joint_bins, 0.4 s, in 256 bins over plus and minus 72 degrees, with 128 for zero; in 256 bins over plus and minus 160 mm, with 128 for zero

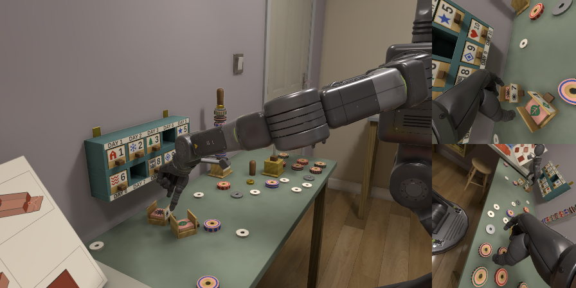R joints 67 79 -86 130 93 -45 -32, 301 -216 132, 0 0 -100, 26 97 -1, 45, tips 15 6 124, 15 88 125, 6 44 74, -10 40 66, -21 39 59. L joints 75 63 -95 81 88 -28 -34, 562 400 82, 24 24 -94, -72 70 0, 45, tips 14 -6 124, 15 -87 125, 6 -44 74, -10 -40 66, -21 -39 60. Torso joints 309. Base. Camera 13 1037 499, 50 -81 -29, -85 -52 -1

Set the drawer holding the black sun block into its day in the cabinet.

128 128 128 128 128 128 128 119 128 128 128 128 128 128 128 128 128 128 128 128 128 128 128 114 121 145 111 163 124 60 120 128 128 128 128 128 128 128 128 128 128 128 128 128 128 128 128 128 128 128
